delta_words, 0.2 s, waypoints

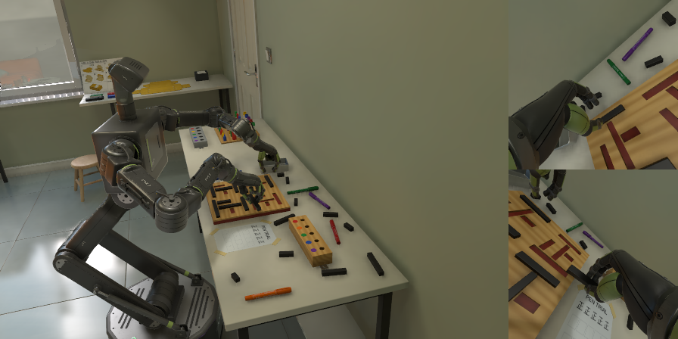R -53 741 1336, 16 99 2, 91 -15 37, 10, tips 16 34 124, 23 60 125, 6 58 125, -10 42 56, -22 41 51. L 12 749 1610, -1 100 0, -99 -1 -17, 26, tips 15 -26 125, 24 -68 126, 7 -67 125, -10 -40 66, -21 -38 59. Base. Camera 832, -3 42 91, 100 7 0

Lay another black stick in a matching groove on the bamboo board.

R left 1 down 10 away 51 cw 1 close 10t501516495i499492497m499491496r500500500l500500500 L right 0 open 1t500500500i500500500m500500500r500500500l500499501 B500500501
